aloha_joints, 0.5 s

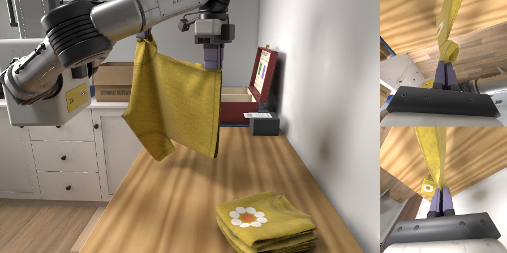R joints 118 47 -96 82 107 -106 -111, 557 -325 350, 0 0 -100, 54 84 0, 4. L joints 130 -14 -87 65 129 -99 51, 370 -201 424, 0 0 -100, -54 -84 0, 3. Torso joints 338. Base. Camera 496 -1065 427, 0 95 -31, 100 -1 -1
[2.275, -0.248, -1.519, 1.136, 2.247, -1.729, 0.887, 0.03, 2.053, 0.813, -1.682, 1.423, 1.870, -1.856, -1.934, 0.04, 0.338, 0.000, 0.000, 0.000]

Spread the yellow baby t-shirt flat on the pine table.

[2.297, -0.300, -1.523, 1.091, 2.270, -1.725, 1.013, 0.00, 2.040, 0.800, -1.663, 1.419, 1.864, -1.862, -2.051, 0.00, 0.338, 0.000, 0.000, 0.000]
